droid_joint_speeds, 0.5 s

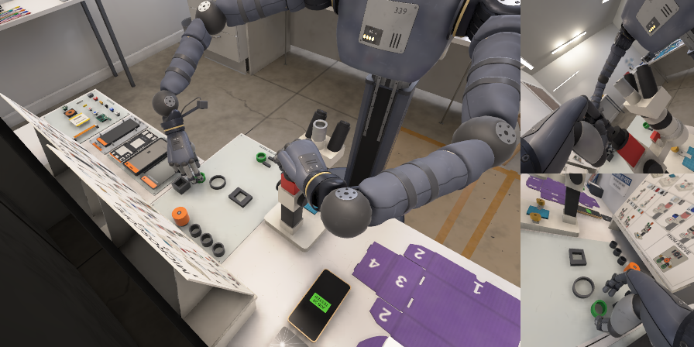R joints 63 58 -87 72 121 -44 -51, 568 -334 41, -12 13 -98, 69 72 1, 44, tips 15 17 124, 24 76 125, 6 76 125, -10 41 65, -22 39 59. L joints 73 15 -62 48 134 -96 -92, 557 4 265, -26 -51 -82, 50 65 -57, 0, tips 21 -44 80, 18 -48 124, 6 -44 74, -10 -40 66, -22 -39 60. Torso joints 742. Base. Camera 942 232 754, -50 -42 -75, -59 80 -5

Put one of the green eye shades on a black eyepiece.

[-0.07, -0.04, 0.02, -0.06, 0.02, 0.02, -0.06, 0.62, 0.000, 0.010, 0.000, 0.000, -0.008, 0.000, 0.000, -0.008, 0.000, 0.000, 0.000, 0.000, 0.000, 0.000, 0.000, 0.00, 0.00, 0.00, 0.00, 0.00, 0.00, 0.00, 1.00, 0.000, 0.000, 0.000, 0.000, 0.000, 0.000, 0.000, 0.000, 0.000, 0.000, 0.000, 0.000, 0.000, 0.000, 0.000, 0.000, 0.000, 0.000, 0.000]
